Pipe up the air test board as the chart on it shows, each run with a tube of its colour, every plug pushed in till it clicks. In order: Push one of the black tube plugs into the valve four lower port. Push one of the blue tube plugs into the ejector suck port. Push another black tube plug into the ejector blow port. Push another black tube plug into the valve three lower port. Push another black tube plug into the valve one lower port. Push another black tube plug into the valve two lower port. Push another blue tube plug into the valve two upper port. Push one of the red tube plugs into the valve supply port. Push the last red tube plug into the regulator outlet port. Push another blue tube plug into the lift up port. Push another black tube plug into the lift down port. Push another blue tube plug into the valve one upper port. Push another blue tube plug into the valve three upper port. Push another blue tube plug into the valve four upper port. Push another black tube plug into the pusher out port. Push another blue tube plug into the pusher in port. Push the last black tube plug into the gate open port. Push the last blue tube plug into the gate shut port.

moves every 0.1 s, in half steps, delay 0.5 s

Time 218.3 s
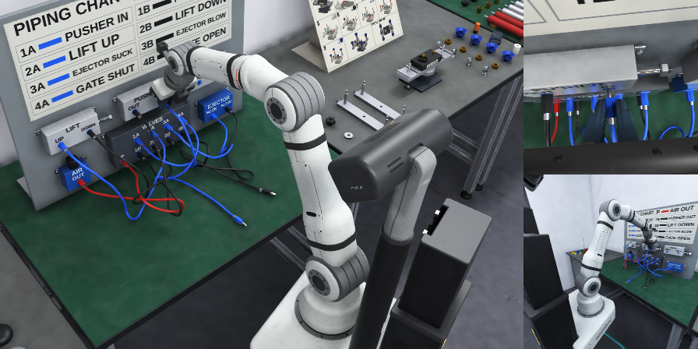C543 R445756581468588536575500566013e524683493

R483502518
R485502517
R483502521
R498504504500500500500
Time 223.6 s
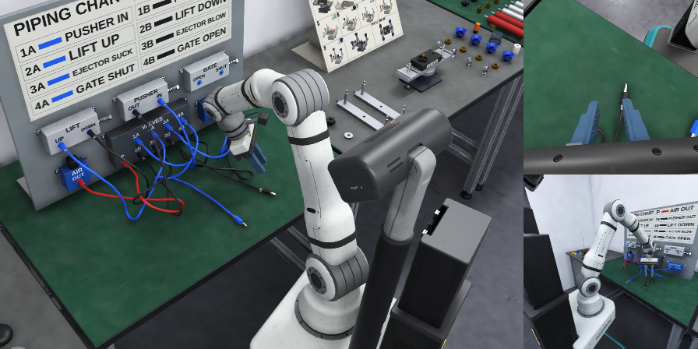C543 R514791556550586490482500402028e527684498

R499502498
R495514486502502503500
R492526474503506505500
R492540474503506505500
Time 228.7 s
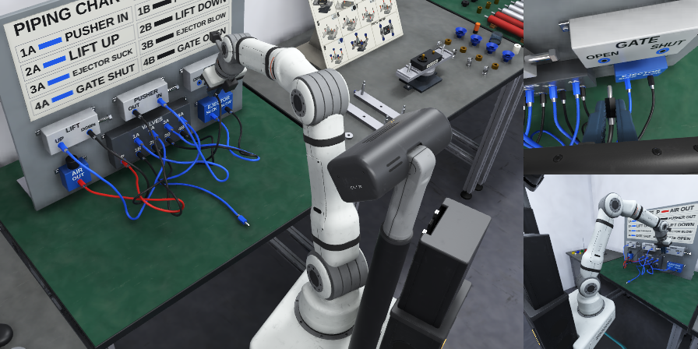C543 R476756596469587538578500563011e536681494

R498500504
R494500506
R494498509
R492496510
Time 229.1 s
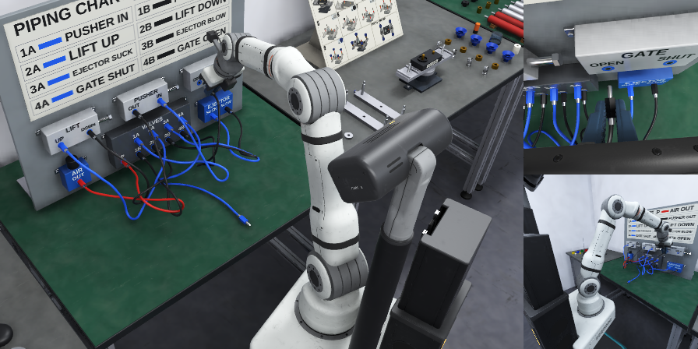C543 R474756598466586538575500566012e535681496

R492498510499500498500
R491500508
R491498508
R494498509
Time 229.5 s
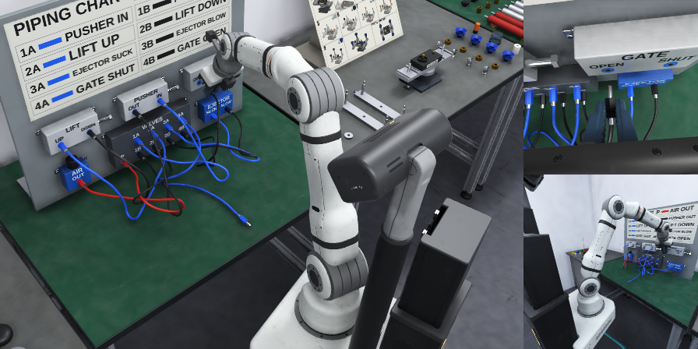C543 R474757598467587537575500566012e534682497

R494498509
R492500510
R491500508
R492500510
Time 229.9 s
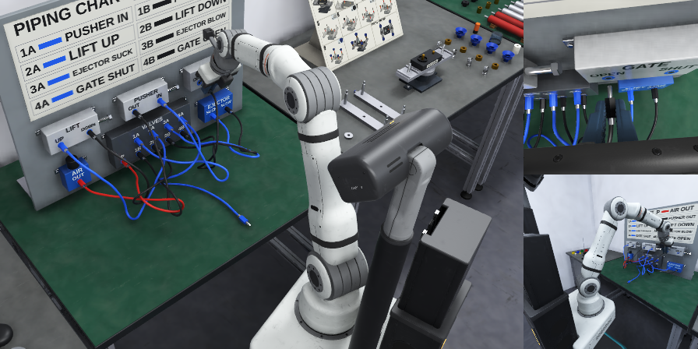C543 R472756600468587537575500566012e533683499

R492500510
R491500511
R489500512
R491500511
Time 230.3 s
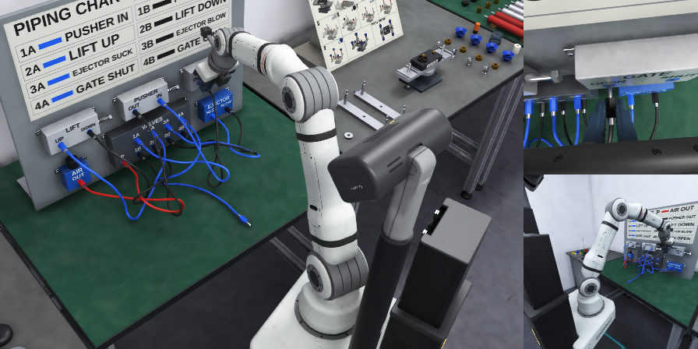C543 R471756602468587537575500566012e532684501

R488502515
R487502516
R485502520
R485502517
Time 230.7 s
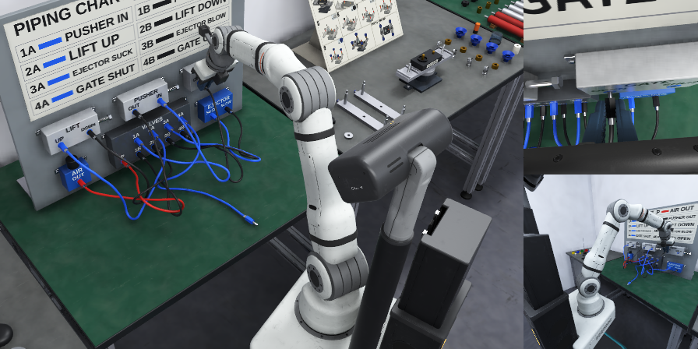C543 R469756604468587537575500566011e531685503

R483502521
R480502523
R496502505501500502500
hold
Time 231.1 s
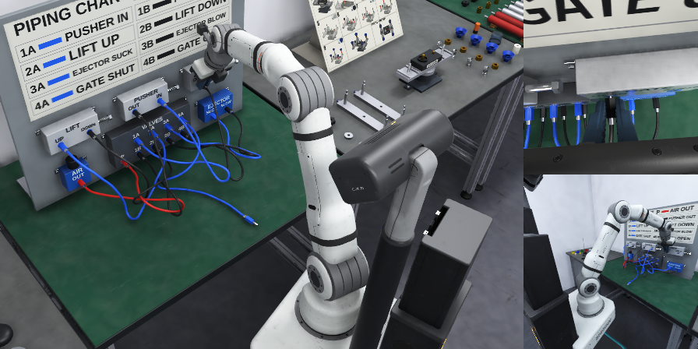C543 R468756605468588536575500566011e530686504

hold
R496502505504500502500
hold
hold
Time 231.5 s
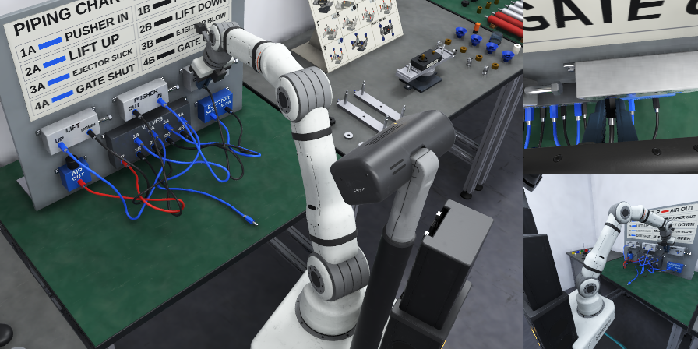C543 R468756605470589534575500566012e529688506

R496500505502500503500
hold
hold
R498500501500500500500
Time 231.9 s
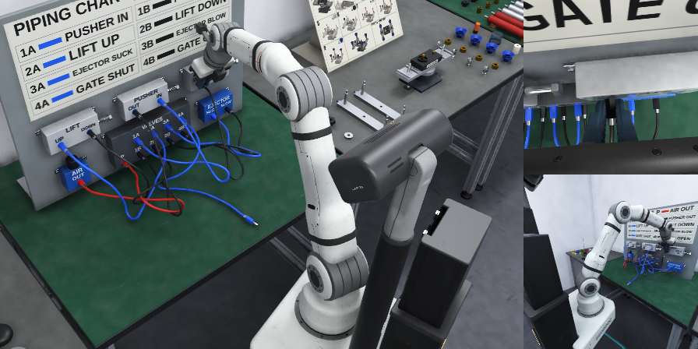C543 R468756605469588535575500566011e530687505

hold
hold
hold
R500500500500500500500
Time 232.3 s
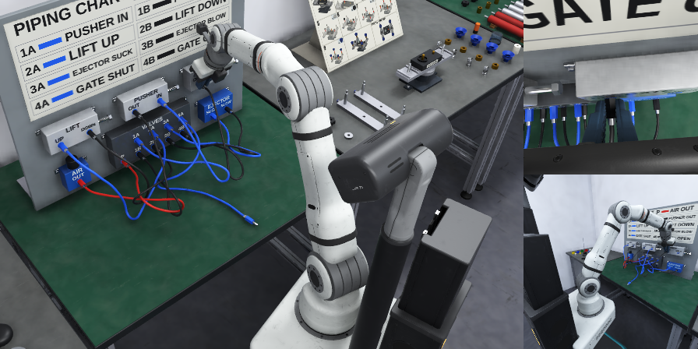C543 R468756605468588536575500567011e530687504

hold
hold
hold
R500500500500500500517
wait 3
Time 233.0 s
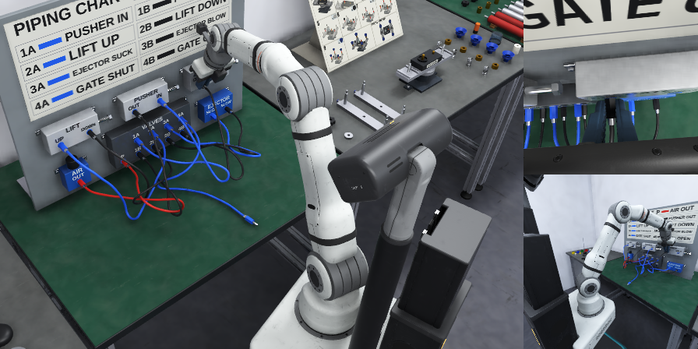C543 R468756605468588536575500566011e530686504

hold
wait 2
R506486494501500502500
R515468483502500503500
R529456461504514502500
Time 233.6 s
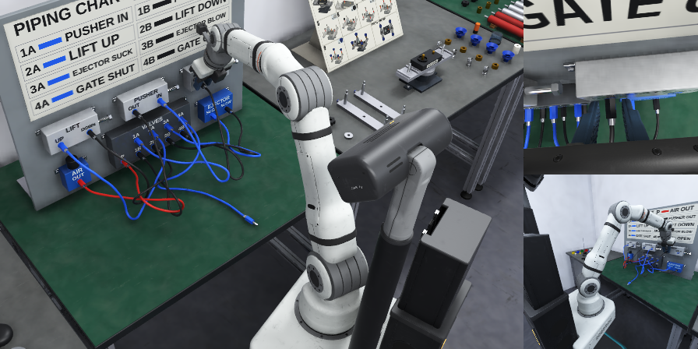C543 R468756605468588536575500566028e530686504

R542456440500536500500
R543468428500554500500
R539486430500564500500
R534504436500570500500
R531510438500572500500
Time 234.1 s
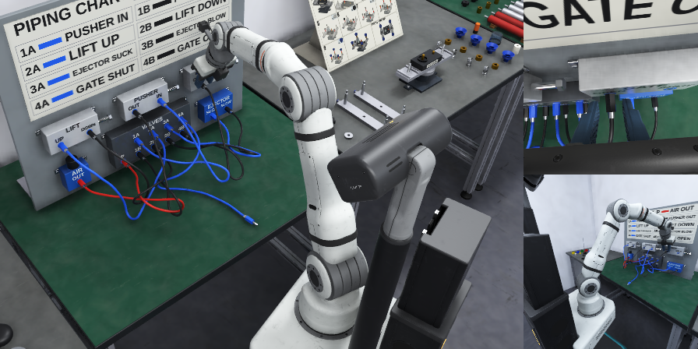C543 R470752603467587537575500566028e531685502

R531512438500572500500
R531514438500572500500
R530518441500572500500
R529522439500570500500
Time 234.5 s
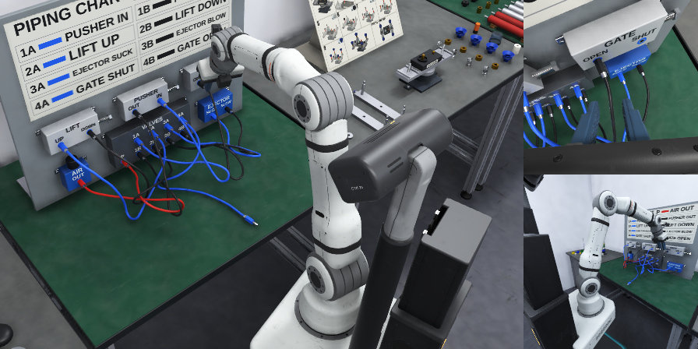C543 R479747589483587547595500533028e537678487

R529528439500570500500
R529534439499572498500
R529544439499572498500
R527550440500572500500
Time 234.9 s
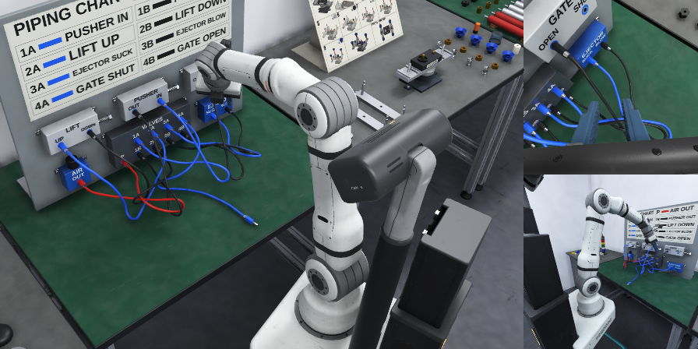C543 R485750576508587549598501482028e538676479

R527556440500572500500
R526562439500572500500
R525568440499570498500
R527572440499570498500
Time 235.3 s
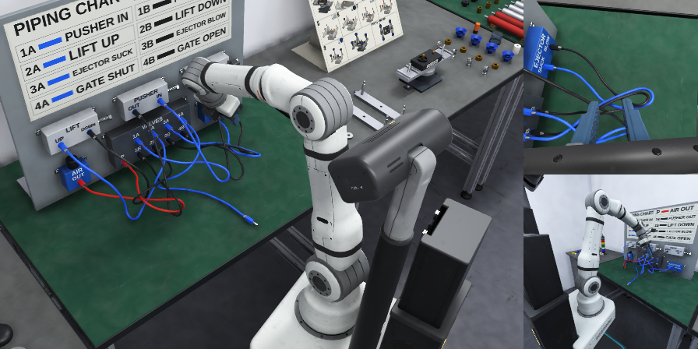C543 R491756564532586539578500437028e535676478

R526574442500570500500
R525576440500572500500
R525574440500572500500
R524574443498570501500
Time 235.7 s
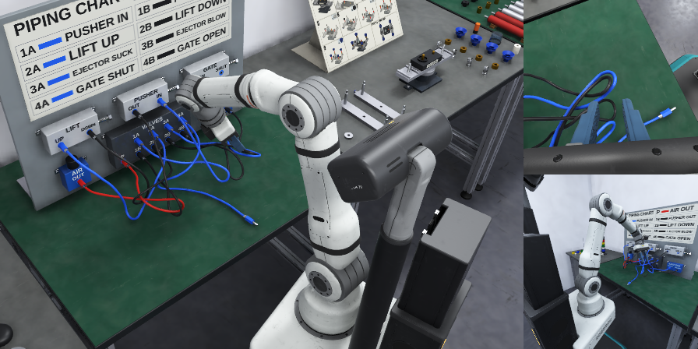C543 R497768552547586519537501407028e531678482

R520562451498560501500
R514544464500544500500
R508524480500524500500
hold
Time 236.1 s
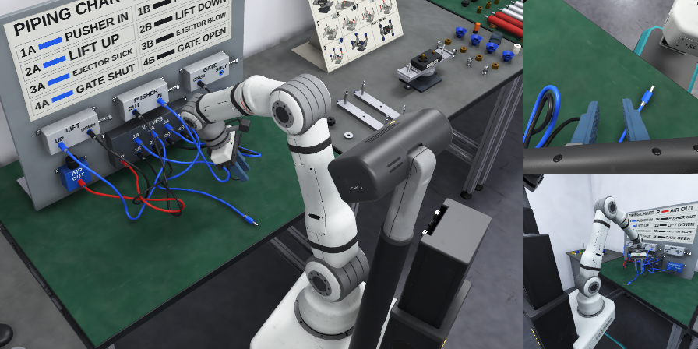C543 R503783539551586494487501401028e526681487

R501502497
R500500500500500500500
hold
R500504493501500502500
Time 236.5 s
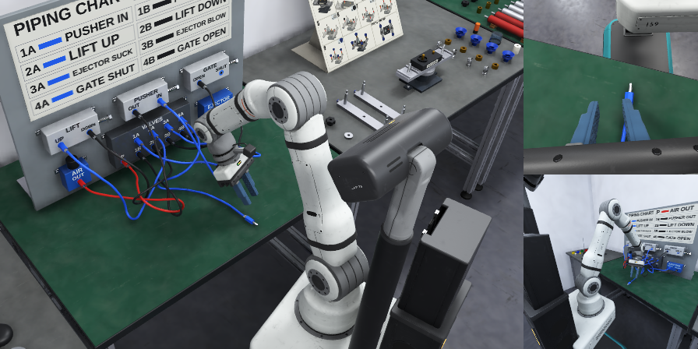C543 R506795530545586475451500413028e525683493

R497512481502500503500
R496520473502498503500
R495526472501498504500
R496534476501500504500
R497540485502500503500
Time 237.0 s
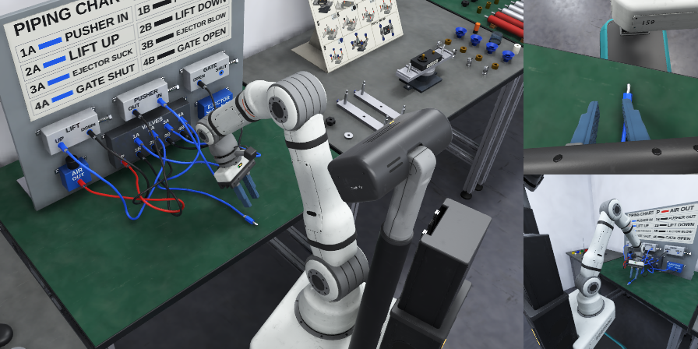C543 R507796530544586474449500414028e525683493

R499536496
R502524499
R502512499
hold
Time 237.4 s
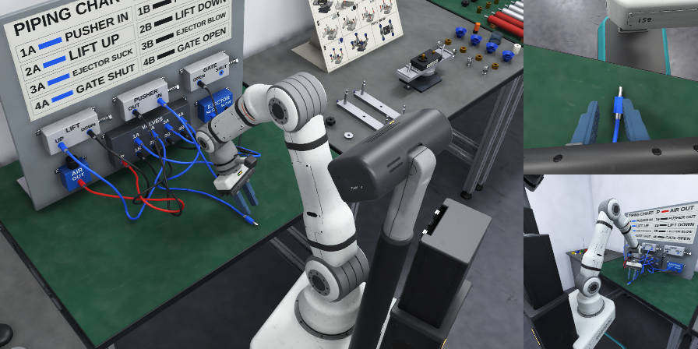C543 R506799525543587475450500413028e525682492

hold
R498502501500500500472
hold
hold
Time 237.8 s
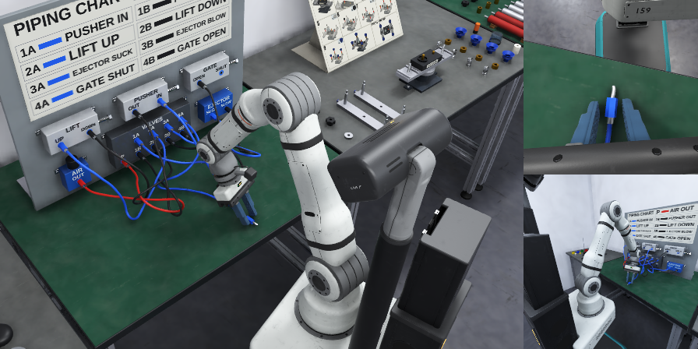C543 R506806523541588476450500413028e522684494

hold
R502502503
hold
hold
hold
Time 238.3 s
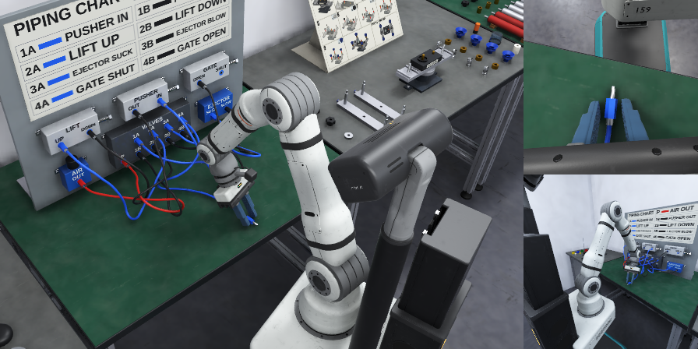C543 R506807523542588476450500413023e522684494

R501494502
R501472502
R501444504500494500500
R498416526500474500500
R496402551499452498500
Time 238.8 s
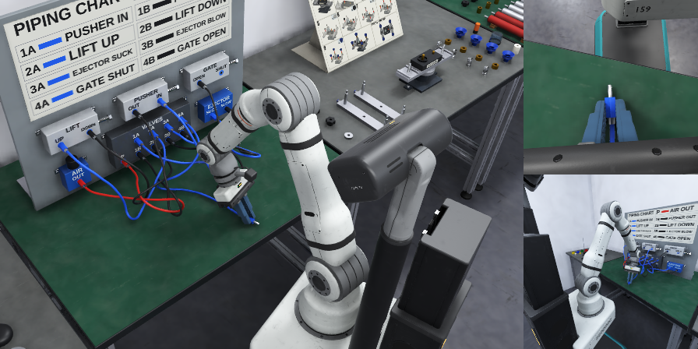C543 R506807523541588476450500413012e522684494

R495404568499438498500
R496414573499432498500
R496422575502430499500
R493428575502430499500
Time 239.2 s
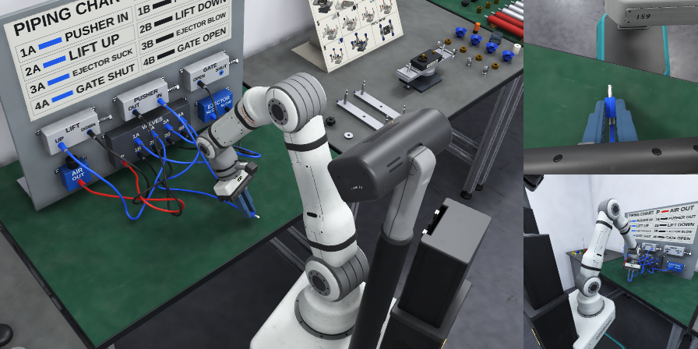C543 R506799524542588478453500412012e525682491

R493432575502428499500
R493436575502428499500
R494440577502430499500
R494446577502430499500
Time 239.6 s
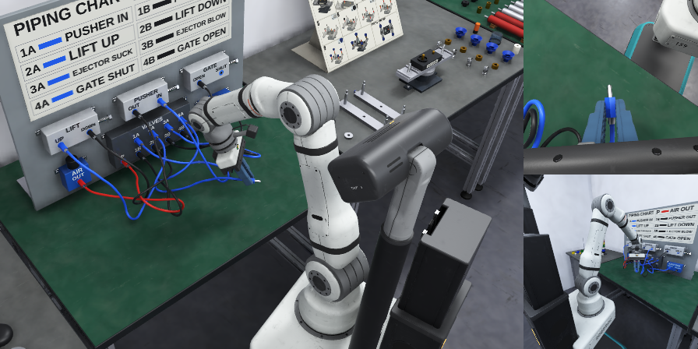C543 R505780538548588497495499400012e530679484

R494454577500430500500
R493460575500430500500
R493468575502430499500
R492474573502428499500
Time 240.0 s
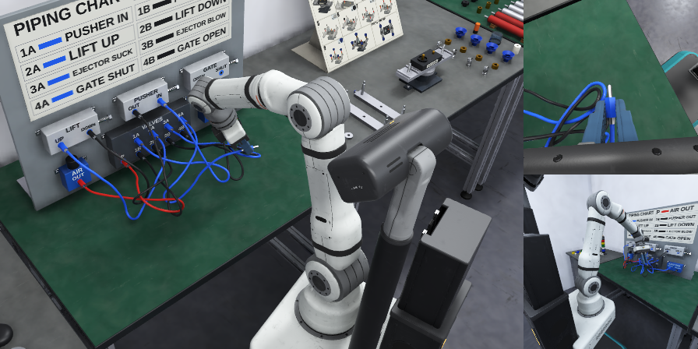C543 R503767553543588521544500410012e534677480

R492482573500428500500
R493486575500428500500
R493490575501430502500
R492492573501430502500
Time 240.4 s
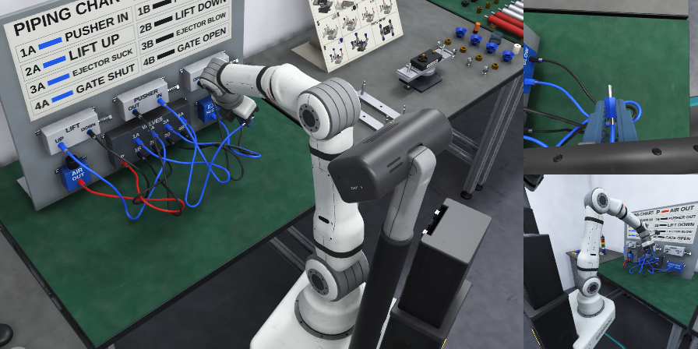C543 R501758569528588539582500442012e539675478

R489494573502430499500
R484498576502428499500
R472506580500428500500
R463514578501434502500
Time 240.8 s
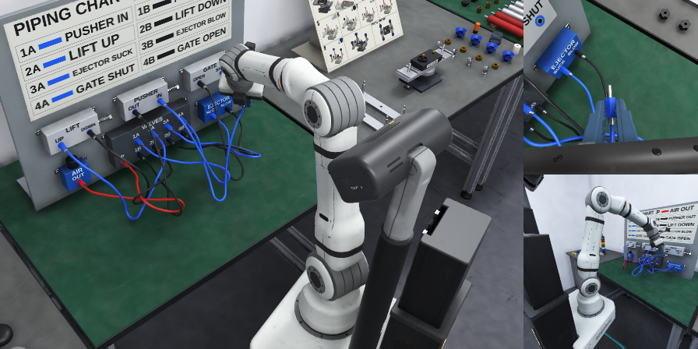C543 R499754584505587548599500490012e541675479

R462520562501450502500
R469518540503466501500
R482510520
R494504506500494500500
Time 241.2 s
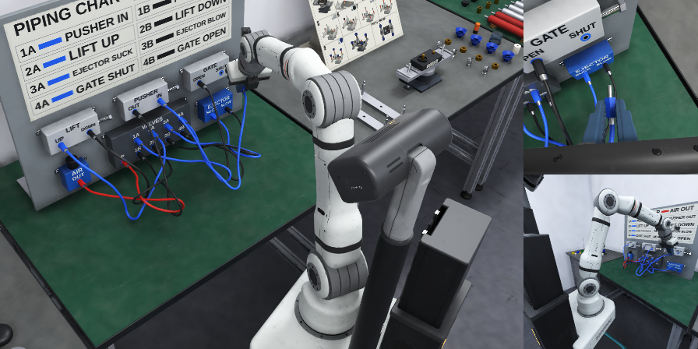C543 R496753600481587545592500539012e541678489

hold
R502498499
hold
hold
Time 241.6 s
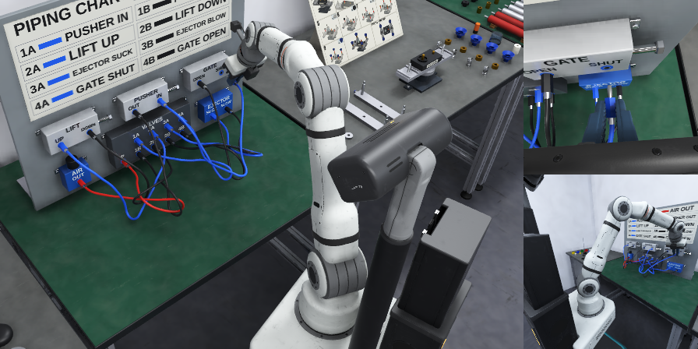C543 R489756611467587537575500566012e538684503

R498498504499500498500
R494498506
R492498510498500497500
R494498509
R494498509496500498500
R494500509
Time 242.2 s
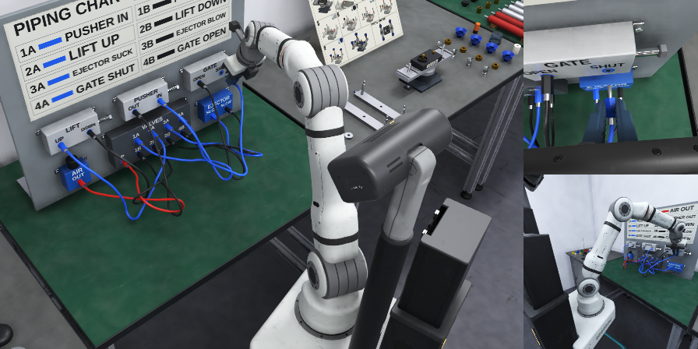C543 R489757611467587537575500567011e538685505

R492498510
R491500508
R491500508
R492500510
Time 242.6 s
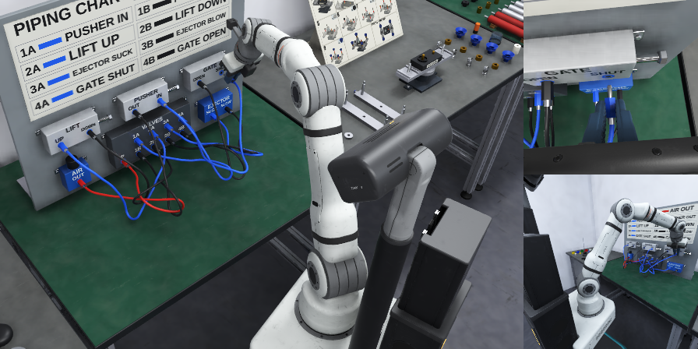C543 R488756613469588536575500566011e537686507

R492498510
R491500511
R491500511
R491500511
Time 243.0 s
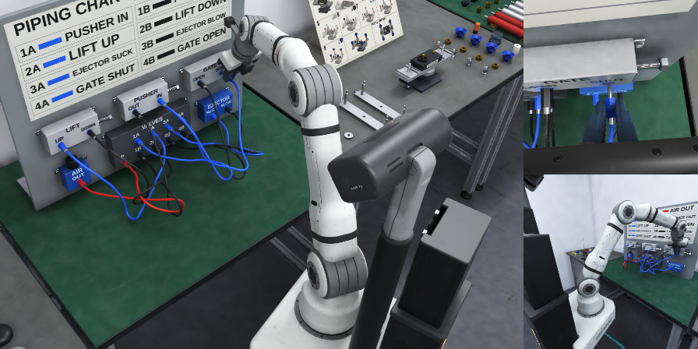C543 R486756615469589535575500567011e536688509

R491500511
R488500515
R487500516
R485500520
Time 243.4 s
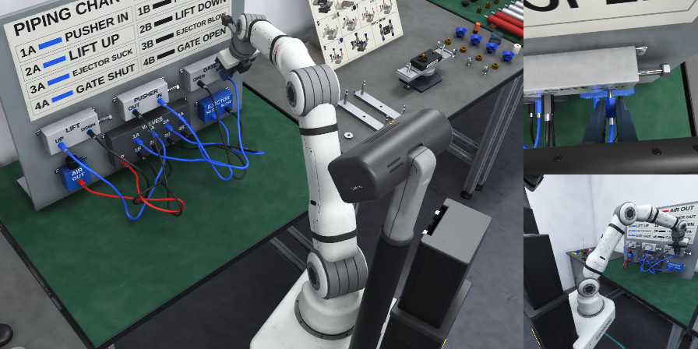C543 R485756616469589534575500567011e535689511

R487500516
R483500521
R498504504500500500500
R498502504504500502500
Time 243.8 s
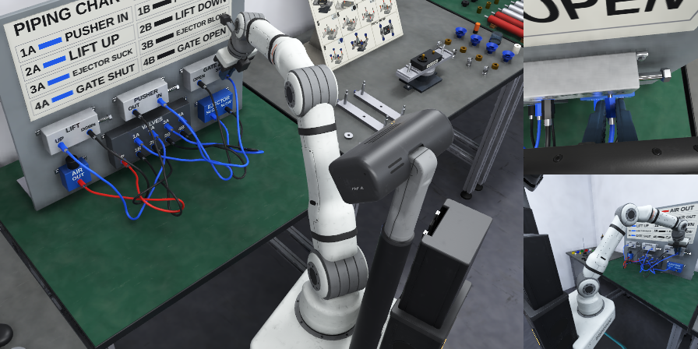C543 R484756617470589533575500567011e534690513

hold
hold
hold
hold
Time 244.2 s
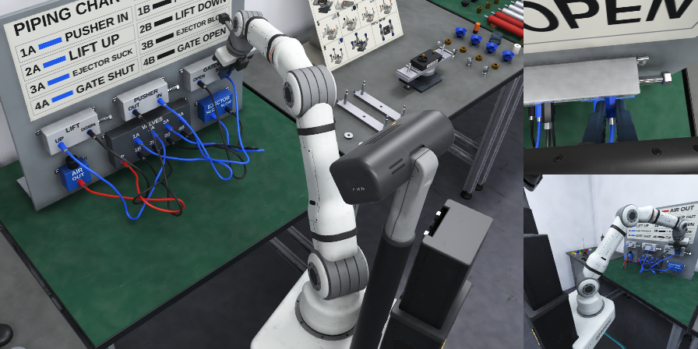C543 R483756618470590532574500567011e533692514

R496500505
R496500505503502501500
hold
hold
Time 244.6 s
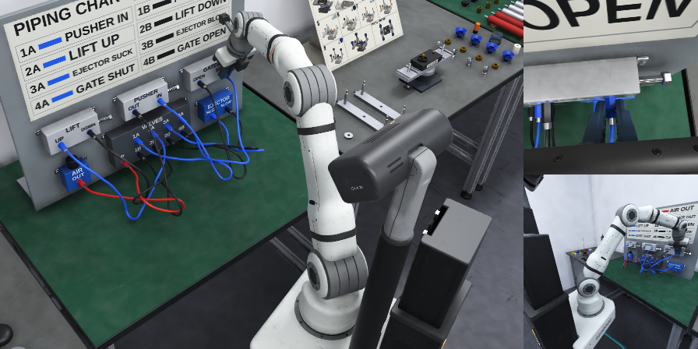C543 R483756618470589533574500567011e533691513

R498500501500500500500
hold
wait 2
R500500500
hold
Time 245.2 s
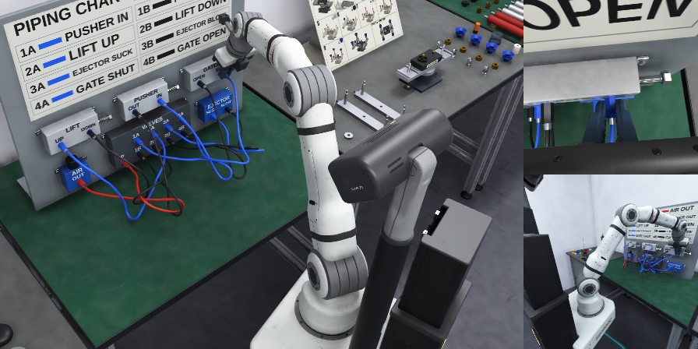C543 R483756618470589534575500566011e533691513

hold
hold
R500500500500500500534
hold
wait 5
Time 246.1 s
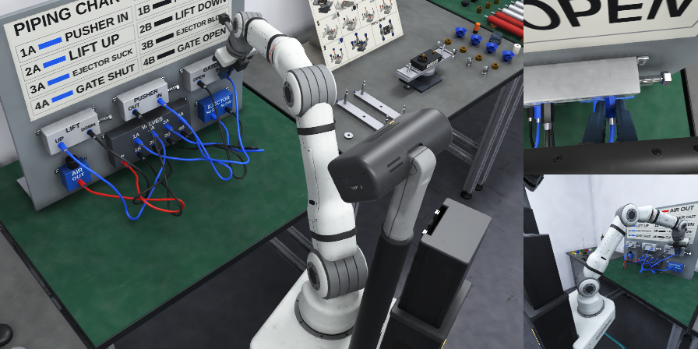C543 R483756618470589534575499566011e533690513

hold
hold
R506488494501500502500
R514470485502500503500
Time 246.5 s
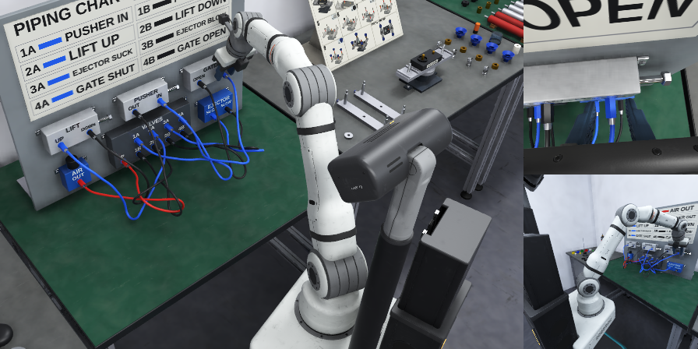C543 R483756618470589534575499566041e533690513

R531450467
R546436447
R559434431
R567442421
R570454419
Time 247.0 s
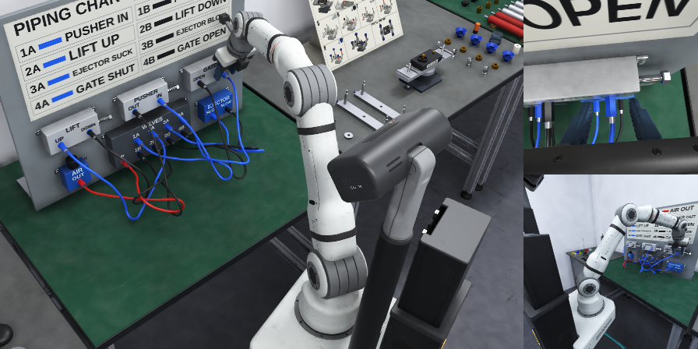C543 R484755617470589534575500566045e534690512

R572458417
R563466429
R546476447
R524488472
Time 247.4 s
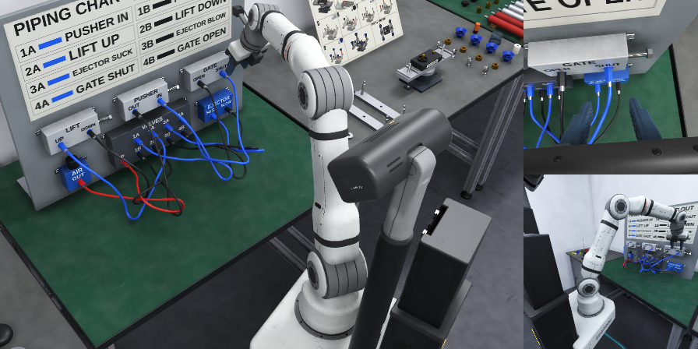C543 R494743606469588535575500566045e540682501

hold
R503500498
hold
hold
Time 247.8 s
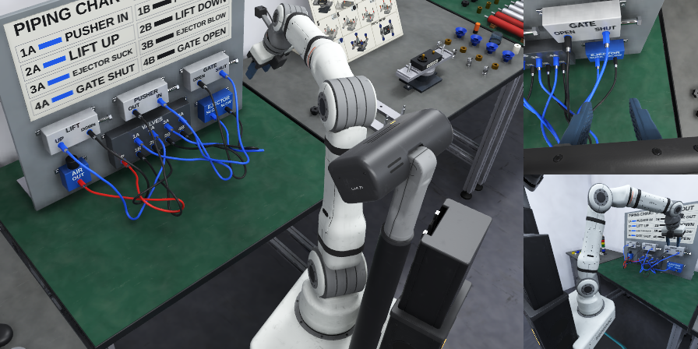C543 R507735591469588535575500566045e548675482

hold
hold
hold
hold
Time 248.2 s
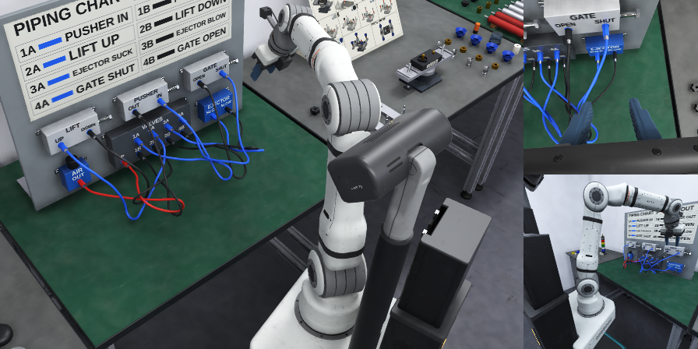C543 R510734588469589535575500566045e549674478

hold
hold
hold
hold
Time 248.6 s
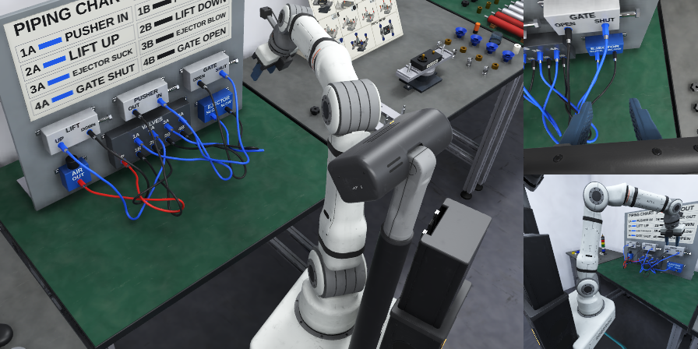C543 R510734588469589535575500566045e549674478

hold
hold
hold
hold
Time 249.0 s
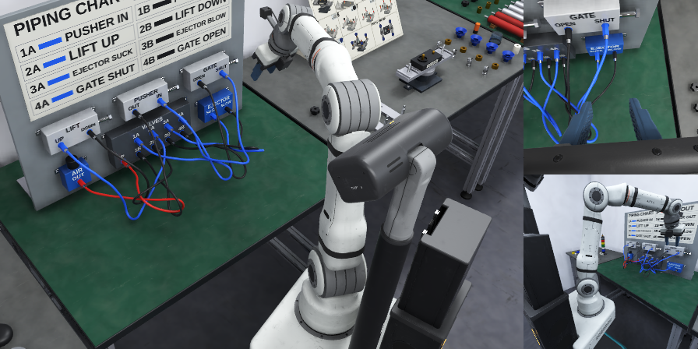C543 R510734588469589535575500566045e549674478

done
